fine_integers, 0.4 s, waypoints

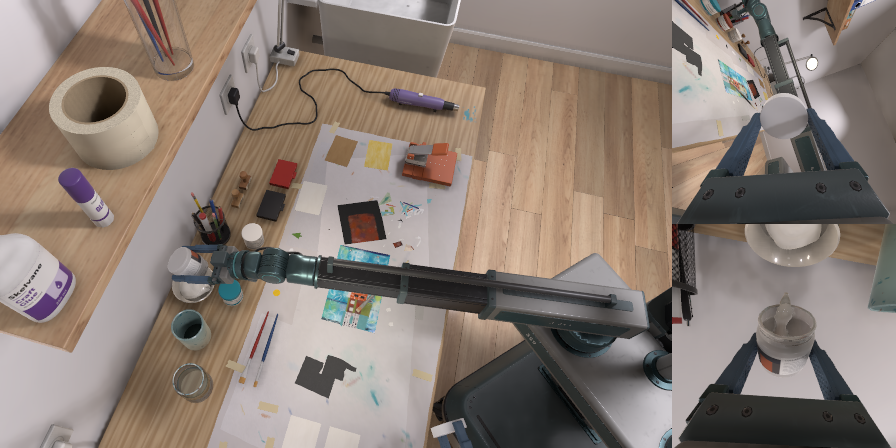R 807 -764 154, 76 -59 -25, 62 79 1, 66. L 486 -140 216, -26 -97 0, -25 7 97, 65. Camera 741 -158 1252, -25 -41 -88, -87 50 1
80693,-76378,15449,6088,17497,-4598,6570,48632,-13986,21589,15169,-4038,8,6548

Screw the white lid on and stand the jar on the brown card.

81131,-76860,16306,5971,17111,-4658,5617,48649,-14009,21582,15160,-4033,6,5557
